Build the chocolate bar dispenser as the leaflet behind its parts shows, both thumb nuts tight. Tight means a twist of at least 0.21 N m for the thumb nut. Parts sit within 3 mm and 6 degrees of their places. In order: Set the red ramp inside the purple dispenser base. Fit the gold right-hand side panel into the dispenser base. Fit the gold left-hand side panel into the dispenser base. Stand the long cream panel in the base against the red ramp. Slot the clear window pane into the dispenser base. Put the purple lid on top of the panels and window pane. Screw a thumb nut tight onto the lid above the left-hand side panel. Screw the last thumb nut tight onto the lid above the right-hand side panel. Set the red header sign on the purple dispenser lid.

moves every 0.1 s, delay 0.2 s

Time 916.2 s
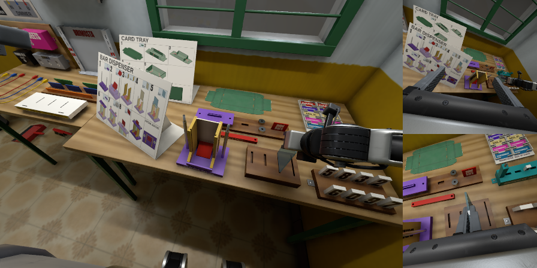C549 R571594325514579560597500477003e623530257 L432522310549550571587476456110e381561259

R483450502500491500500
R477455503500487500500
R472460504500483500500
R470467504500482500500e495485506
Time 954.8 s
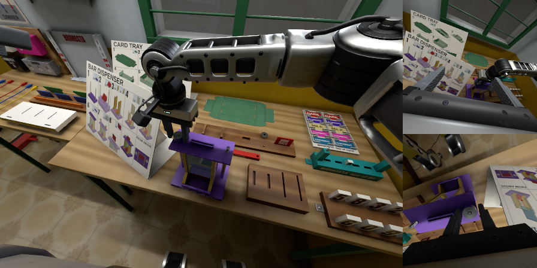C549 R483586320501600501401501515038e552524300 L432522310549550571587476456110e381562259

R500500500499448500500
R500500500499448500500
R500500500500456500500
R500500500500476500500
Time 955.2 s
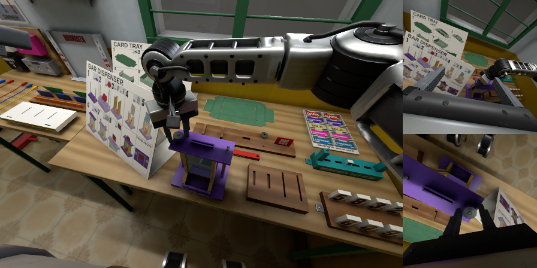C549 R483586320501600500419501441038e552525300 L432522310549550571587476456110e381562259

hold
hold
R500500500500501500462
hold
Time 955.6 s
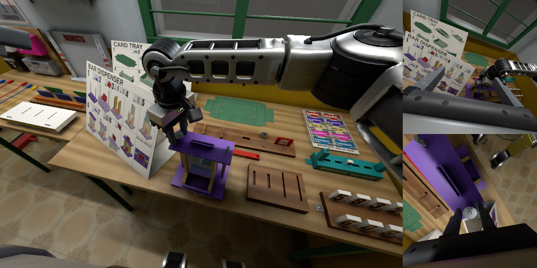C549 R483586320501600501441501419038e552526300 L432522310549550571587476456110e381562259

R500500500500500500500
hold
R500500500500501500500
R500500500500518500500e498496500
R500500500501538500500
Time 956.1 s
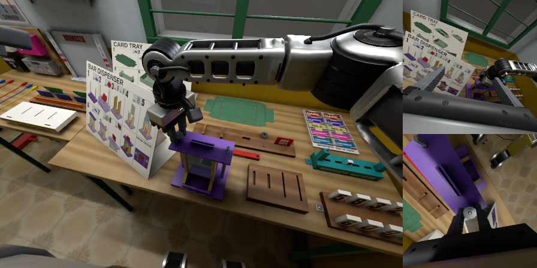C549 R483586320501600501441501419027e552526300 L432522310549550571587476456110e381562259

R500500500501549500500
R500500500501552500500
R500500500501552500500
R500500500501552500500
